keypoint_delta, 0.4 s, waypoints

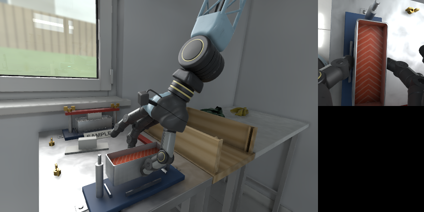R -36 211 366, -48 88 -6, -57 -25 78, 51, tips 0 -42 175, 30 95 176, 0 32 177, -30 98 175. Camera 1147, 2 21 98, 100 -7 0

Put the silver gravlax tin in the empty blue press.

R499522502495496509511505486t500529492i500500500m500460484r500497501
